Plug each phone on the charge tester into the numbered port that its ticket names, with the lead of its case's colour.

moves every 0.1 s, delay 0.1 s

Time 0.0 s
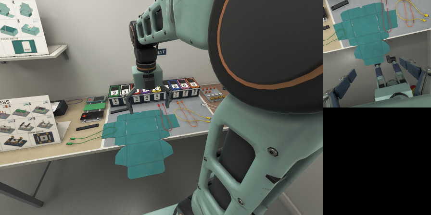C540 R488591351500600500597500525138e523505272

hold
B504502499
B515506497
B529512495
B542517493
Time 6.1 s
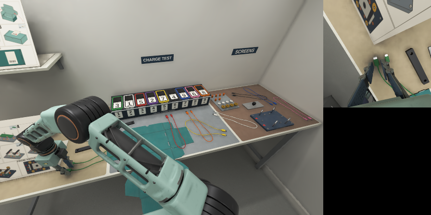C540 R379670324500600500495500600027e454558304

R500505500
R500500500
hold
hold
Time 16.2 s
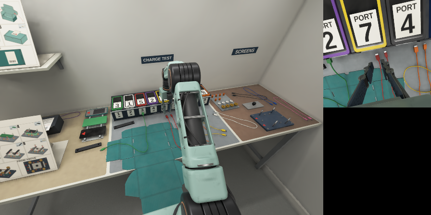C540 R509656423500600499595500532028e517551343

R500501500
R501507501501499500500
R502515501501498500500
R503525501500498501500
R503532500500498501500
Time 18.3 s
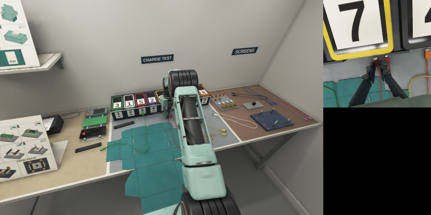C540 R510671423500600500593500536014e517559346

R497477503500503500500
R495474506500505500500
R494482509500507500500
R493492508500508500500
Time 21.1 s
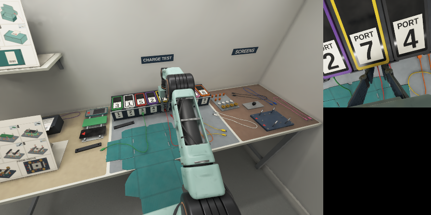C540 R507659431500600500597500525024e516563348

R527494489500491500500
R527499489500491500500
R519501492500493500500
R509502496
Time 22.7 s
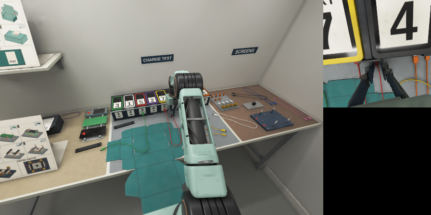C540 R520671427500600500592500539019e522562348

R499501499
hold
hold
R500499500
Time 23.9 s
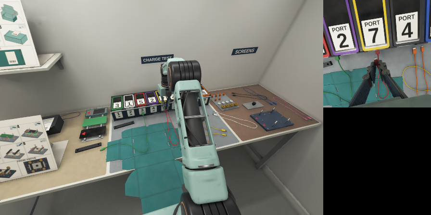C540 R504649423500600500594500535011e516549342

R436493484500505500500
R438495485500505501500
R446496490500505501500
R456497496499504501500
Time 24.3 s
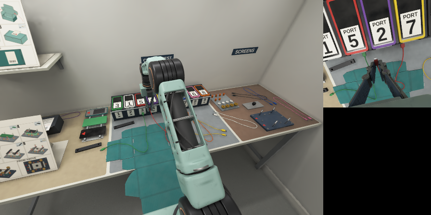C540 R476646416500600500596499528012e503547337

R473498504
R488499509
R497500507
R499500503501500500500
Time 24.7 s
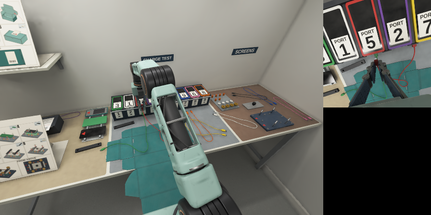C540 R466645417500600499597500525011e496552338

hold
hold
R501501501
R500501504
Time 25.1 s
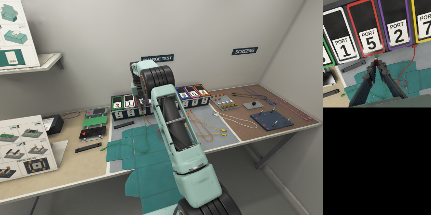C540 R466645418500600500597500525011e496552338

R499501507
R499500508
R499500508
R498500507
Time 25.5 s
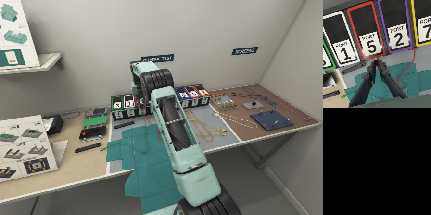C540 R466645420500600500597500525011e496556340

R498500508
R498499510
R498499512
hold
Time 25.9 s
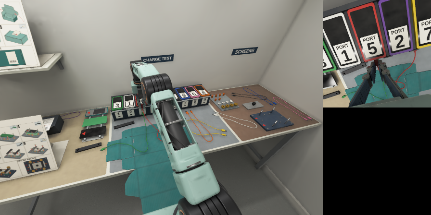C540 R465646422501600498597500525011e495561342

R498499509
hold
hold
R500500504
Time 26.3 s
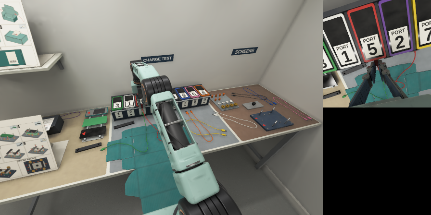C540 R465645422501600497597500525011e495563343

R501500500503500501517
R501500499
hold
hold
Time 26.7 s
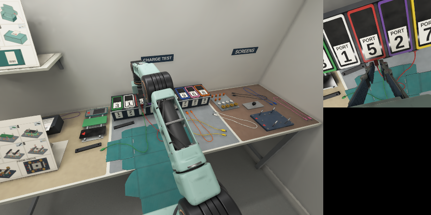C540 R466646422500600499597500525026e496559341

R499498500
R500492500
R499484497
R494477485
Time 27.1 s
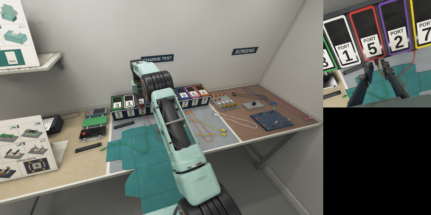C540 R466643422500600500597500525028e496558341

R488474470
R483480455
R480490445
R478497440
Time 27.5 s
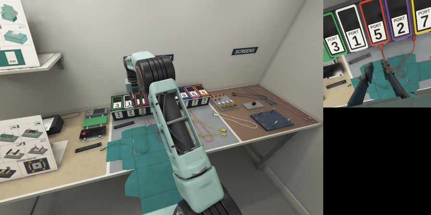C540 R460634407500600500597500525028e495543331

R478499438
R478499438
R477500438
R478500439499500499500
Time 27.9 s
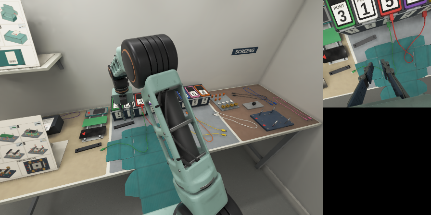C540 R450634380499600501597500525028e494527315

R478500438
R479500442
R481500449
R487500463
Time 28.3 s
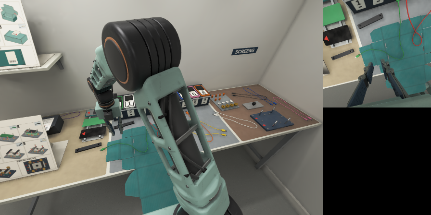C540 R441634354500600501597500525028e493519301

R492500477
R496500490
hold
hold
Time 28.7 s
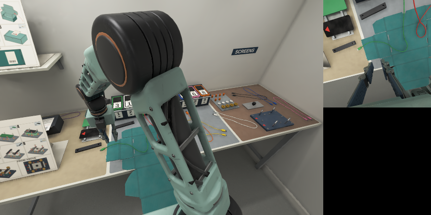C540 R438634346500600500597500525028e493517295

hold
B500499500
B500495500
B500489500
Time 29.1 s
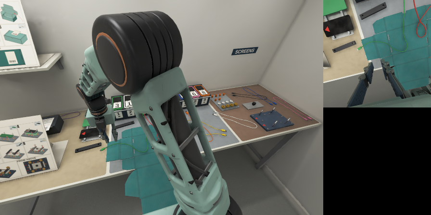C540 R438634346500600500597500525028e493517295

R501500500 B501484500
B501479500
B501474499
B501470499
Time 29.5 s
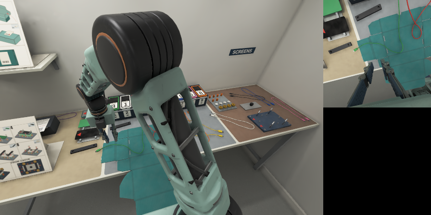C540 R438634346500600500597500525028e492517295

B501468499
B501466500
B501465500
B501464500
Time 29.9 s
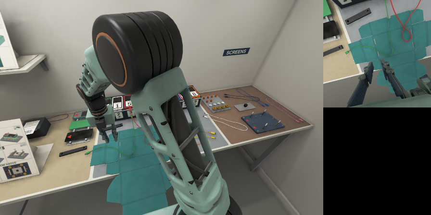C540 R438634346500600500597500525028e491517295

B501464499
B501466499
B501468499
B501471500
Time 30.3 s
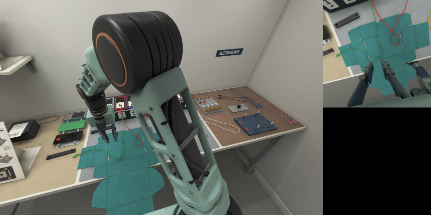C540 R438634346500600500597500525028e491517295

B500475500
B500480500
B500485500
B501489500
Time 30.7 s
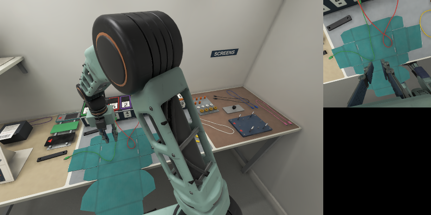C540 R438634346500600500597500525028e492517295

hold
B501498500
B501496500
B503492500
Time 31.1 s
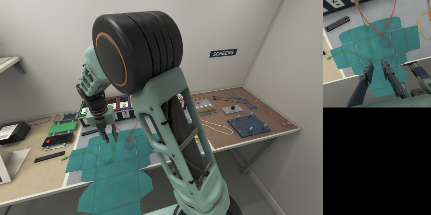C540 R438634346500600500597500525028e493517295

B506487499
B508483499
B509480500
B510477500
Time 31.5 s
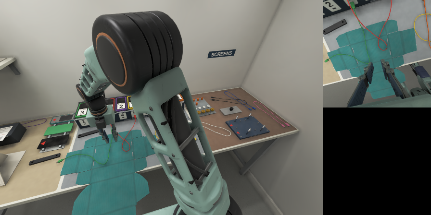C540 R438634346500600500597500525028e493517295

B511474500
B513470500
B514468500
B515467500
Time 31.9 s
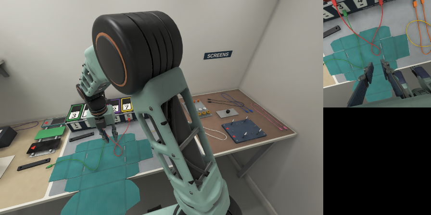C540 R438634346500600500597500525028e491517294

B515465500
B516464500
B516462500
B517461500
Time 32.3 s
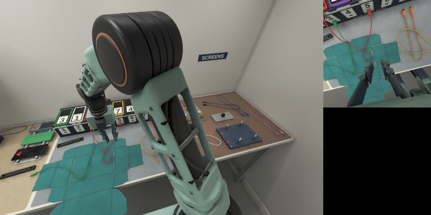C540 R438634346500600500597500525028e491517294

B517461500
B517462500
B516463499
B516465499
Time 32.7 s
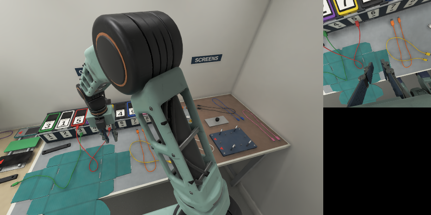C540 R438634346500600500597500525028e491517294

B515466500
B514468500
B513470500
B512472500
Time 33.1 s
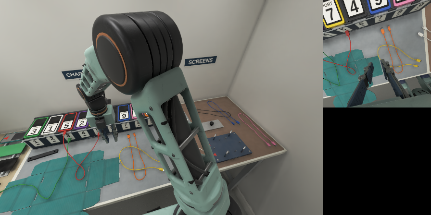C540 R438634346500600500597500525028e491517294

B511475500
B509479500
B508483500
B506487500
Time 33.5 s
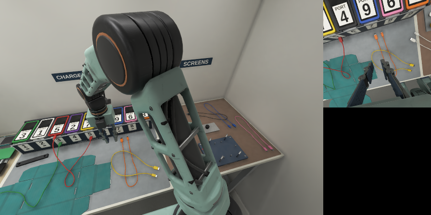C540 R438634346500600500597500525028e492517295

B504490500
B502494500
hold
hold
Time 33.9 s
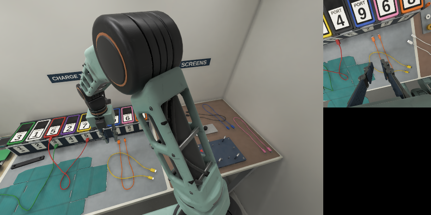C540 R438634346500600500597500525028e492517295

hold
hold
R500501501
R499506505
R497513511500499500500
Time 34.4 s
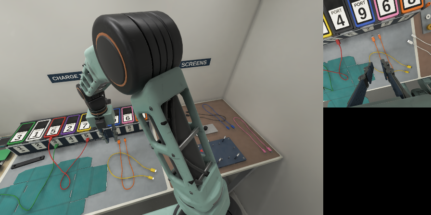C540 R438634346500600500597500525028e493517296

R494524522500498500500
R492534532500497501500
R492539536500497501500
R492538534
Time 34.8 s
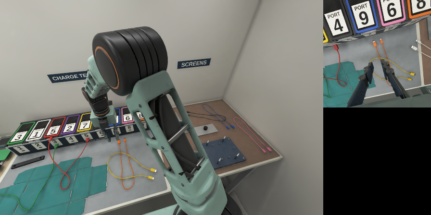C540 R435644355500600500596500527028e487524304

R493528526501498500500
R496517516
R498507507
hold
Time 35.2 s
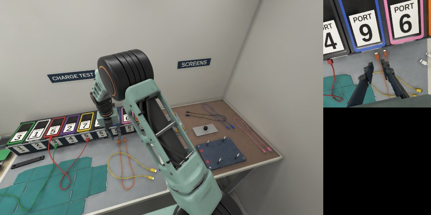C540 R433656366501600499595500530028e481535314

R500500500
hold
hold
R501506500500499500500
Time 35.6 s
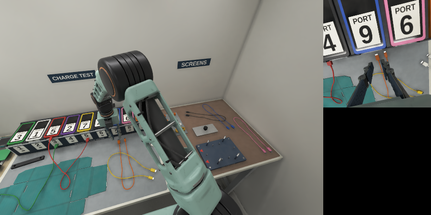C540 R432657366500600500595500530028e481535314

R502514500500498500500
R502525501500497500500
R502532501500497500500
R501528501500498501500
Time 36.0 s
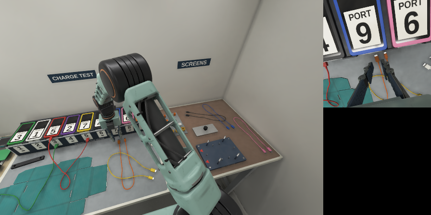C540 R433663367500600500594500533028e480538317

R500518500
R501508499
R500502500
R500502500500500500472
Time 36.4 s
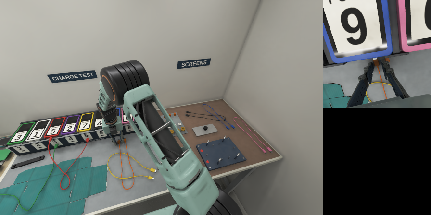C540 R433671367499600500594501535028e478542319

hold
hold
hold
hold
